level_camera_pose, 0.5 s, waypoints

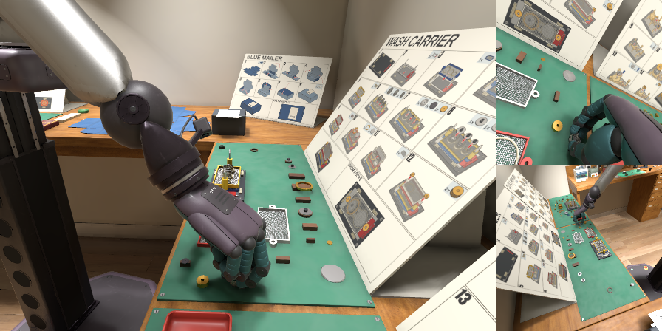R -10 284 296, 0 100 1, 94 0 -33, 9, tips 15 36 125, 24 59 125, 6 60 125, -10 40 63, -21 39 57. Base. Camera 1186, 1 39 92, 100 -3 0
R497571324500600501594500467009t500500500i500500500m500500500r500500500l500500500 B500500500

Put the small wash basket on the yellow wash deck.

R497567324500600500595500468000t500509497i499496499m500495498r500500495l500501497 B499500500
